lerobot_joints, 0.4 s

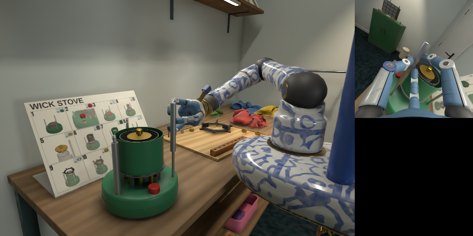R joints 59 79 68 135 32 33 -45, 323 255 233, -18 98 0, 98 18 0, 23, tips 0 -9 147, 20 14 147, -21 14 147. Torso joints 574. Base. Camera -51 717 394, 60 -76 -25, -78 -63 1
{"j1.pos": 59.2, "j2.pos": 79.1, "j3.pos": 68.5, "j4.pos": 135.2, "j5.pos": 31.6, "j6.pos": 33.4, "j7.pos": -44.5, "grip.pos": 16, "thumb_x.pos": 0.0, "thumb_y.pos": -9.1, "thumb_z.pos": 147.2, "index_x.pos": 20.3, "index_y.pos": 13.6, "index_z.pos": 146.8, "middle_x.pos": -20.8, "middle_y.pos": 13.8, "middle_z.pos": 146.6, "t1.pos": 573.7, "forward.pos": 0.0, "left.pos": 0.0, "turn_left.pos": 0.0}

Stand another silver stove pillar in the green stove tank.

{"j1.pos": 56.4, "j2.pos": 85.7, "j3.pos": 59.4, "j4.pos": 130.8, "j5.pos": 26.6, "j6.pos": 33.7, "j7.pos": -49.5, "grip.pos": 6, "thumb_x.pos": 0.0, "thumb_y.pos": -1.5, "thumb_z.pos": 143.7, "index_x.pos": 17.6, "index_y.pos": 6.6, "index_z.pos": 144.5, "middle_x.pos": -17.6, "middle_y.pos": 6.6, "middle_z.pos": 144.2, "t1.pos": 573.8, "forward.pos": 0.0, "left.pos": 0.0, "turn_left.pos": 0.0}
